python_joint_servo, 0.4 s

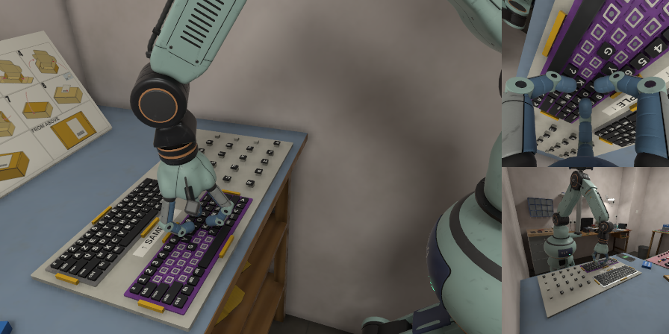R joints -14 34 104 -13 39 19, 444 86 22, -6 -13 -99, 99 9 -7, 26, tips 0 -21 133, 18 10 132, -18 10 132. Torso joints 249. Base. Camera 180 513 435, 31 -80 -52, -94 -35 -2
arm.servo_j([-0.237, 0.599, 1.808, -0.235, 0.682, 0.336])
arm.gripper.move(0.026)
arm.move_thumb(0.000, -0.021, 0.133)
arm.move_index(0.018, 0.010, 0.132)
arm.move_middle(-0.018, 0.010, 0.132)
torso.move(0.249)
base.move(0.000, 0.000, 0.000)

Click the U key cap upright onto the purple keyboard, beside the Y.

arm.servo_j([-0.237, 0.631, 1.801, -0.253, 0.665, 0.355])
arm.move_thumb(0.000, -0.020, 0.133)
arm.move_index(0.019, 0.011, 0.134)
